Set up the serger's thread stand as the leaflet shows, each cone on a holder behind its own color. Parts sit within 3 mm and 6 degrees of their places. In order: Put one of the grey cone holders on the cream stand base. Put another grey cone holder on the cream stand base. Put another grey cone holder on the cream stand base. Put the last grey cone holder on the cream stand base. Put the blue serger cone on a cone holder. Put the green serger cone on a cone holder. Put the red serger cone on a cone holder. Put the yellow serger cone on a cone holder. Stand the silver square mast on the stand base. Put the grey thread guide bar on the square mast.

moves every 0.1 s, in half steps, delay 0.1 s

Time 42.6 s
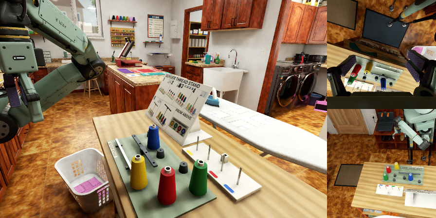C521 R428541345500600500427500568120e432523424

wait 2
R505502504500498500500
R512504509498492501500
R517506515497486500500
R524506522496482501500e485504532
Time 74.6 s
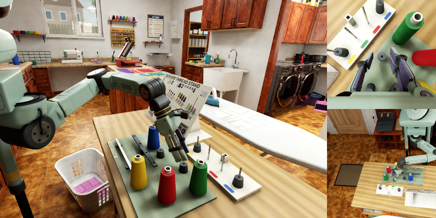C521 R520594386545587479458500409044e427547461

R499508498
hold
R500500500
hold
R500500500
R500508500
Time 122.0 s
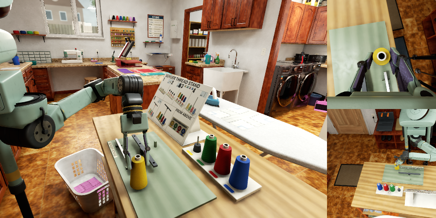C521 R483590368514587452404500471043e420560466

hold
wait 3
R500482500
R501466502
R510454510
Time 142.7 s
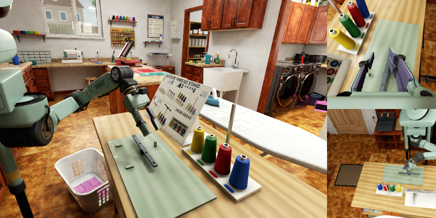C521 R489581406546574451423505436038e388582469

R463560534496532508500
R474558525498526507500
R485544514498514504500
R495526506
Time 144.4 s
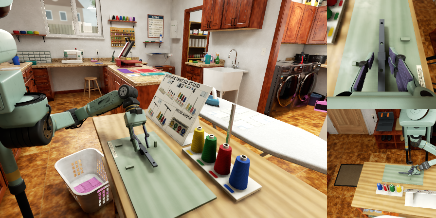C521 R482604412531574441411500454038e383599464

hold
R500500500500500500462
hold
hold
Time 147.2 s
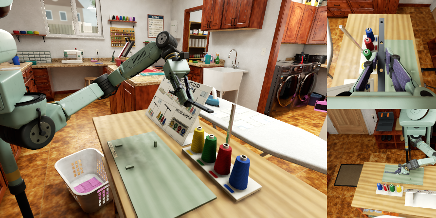C521 R526547405530574440411499454020e432553460

R600468482
R602478481
R603486483
R600496485500500497500
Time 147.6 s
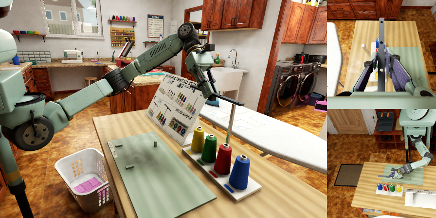C521 R546540401530574440411499454020e450544447

R589504487
R559510492502498499500
R530508497
R510506503
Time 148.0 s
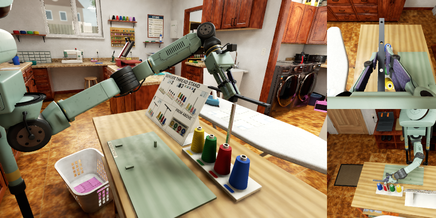C521 R562541399530574440411500454020e464539429

hold
R501502502
hold
hold
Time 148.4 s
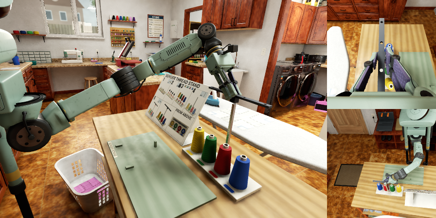C521 R562541399531574440411500454020e464539429

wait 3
R500502500
R502506499
R502510499
R502512499
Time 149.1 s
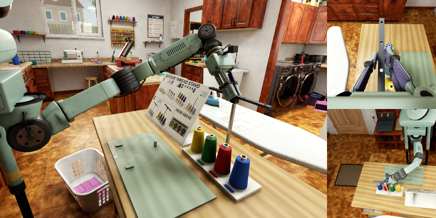C521 R562542399531574440411500454020e464540429

R500512500
R500510500
R500510500
R500510500
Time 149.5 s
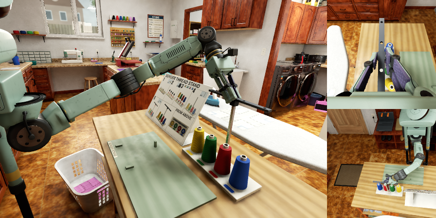C521 R563544399531574440411500454020e464542431

R500512500
R500510500
R500510500
R500510500
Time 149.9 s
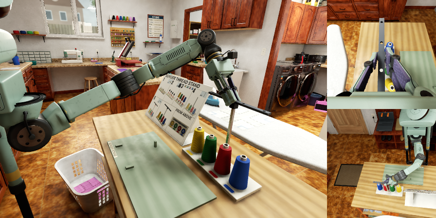C521 R563547399531574440411500454020e464543432

R500508500
R500504500
hold
hold
R500502500500500500519
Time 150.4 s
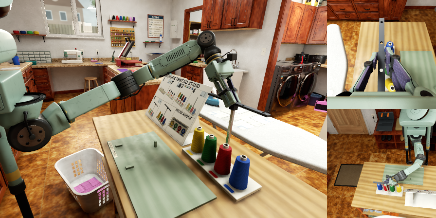C521 R563548399531574440411500454020e463544433

hold
hold
hold
hold
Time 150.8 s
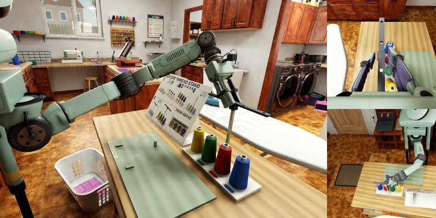C521 R563548399531574440411500454037e463544433

hold
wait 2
R500478500
R497458500
R485450497
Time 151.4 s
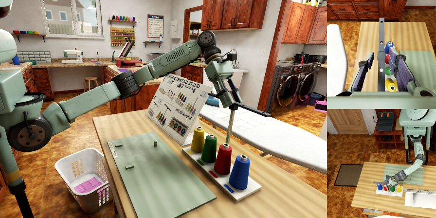C521 R563547399531574440411500454039e464543432

R466456496500500500540
R435462495
R407468491
R389476488
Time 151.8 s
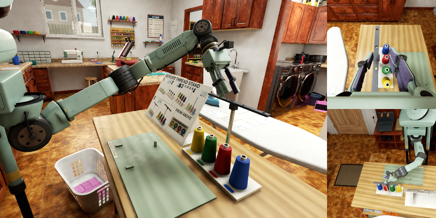C521 R556537398531574440411500454046e460539435

R389486488
R395498488
R409506490
R439508494
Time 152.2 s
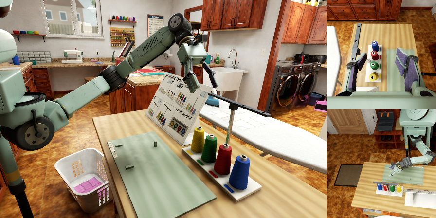C521 R531534395532574441411501453080e440543453

R470506498
hold
R499502498
hold
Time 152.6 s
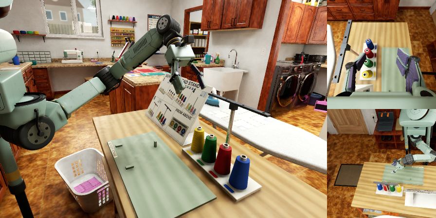C521 R525535394531574440411500454079e438544455

hold
hold
hold
hold
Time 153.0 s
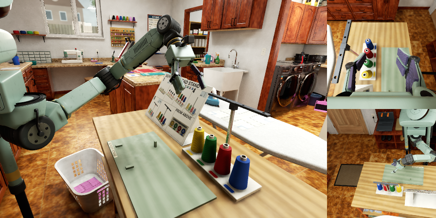C521 R525535394531574440411500454079e438544455

hold
hold
hold
hold
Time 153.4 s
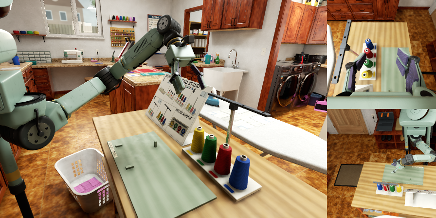C521 R525535394531574440411500454079e438544455

done
